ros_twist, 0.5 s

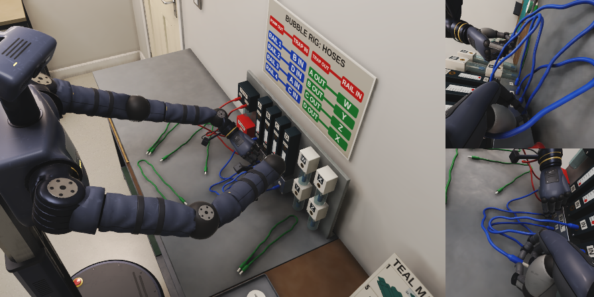R 622 -145 78, -23 -19 -96, 33 91 -26, 0, tips 18 36 106, 19 56 108, 6 45 62, -10 43 56, -22 41 51. L 725 24 45, 55 -24 -80, 10 97 -23, 0, tips 20 -39 124, 16 -58 126, 7 -45 63, -10 -43 56, -22 -41 51. Base. Camera 170 -858 1157, 30 64 -71, 90 -43 0

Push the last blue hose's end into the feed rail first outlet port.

right_twist: {linear: {x: 0.000, y: 0.000, z: 0.000}, angular: {x: 0.00, y: 0.00, z: 0.00}}
right_gripper: {position: 0.000}
right_thumb: {thumb_x: 0.000, thumb_y: 0.000, thumb_z: 0.000}
right_index: {index_x: 0.000, index_y: 0.000, index_z: 0.000}
right_middle: {middle_x: 0.000, middle_y: 0.000, middle_z: 0.000}
right_ring: {ring_x: 0.000, ring_y: 0.000, ring_z: 0.000}
right_little: {little_x: 0.000, little_y: 0.000, little_z: 0.000}
left_twist: {linear: {x: -0.016, y: -0.004, z: -0.001}, angular: {x: 0.00, y: 0.00, z: 0.00}}
left_gripper: {position: 0.012}
left_thumb: {thumb_x: -0.010, thumb_y: 0.089, thumb_z: 0.036}
left_index: {index_x: -0.016, index_y: -0.086, index_z: 0.037}
left_middle: {middle_x: -0.002, middle_y: 0.003, middle_z: 0.014}
left_ring: {ring_x: 0.001, ring_y: 0.006, ring_z: 0.019}
left_little: {little_x: 0.001, little_y: 0.003, little_z: 0.013}
cmd_vel: {linear: {x: 0.001, y: 0.000}, angular: {z: 0.000}}
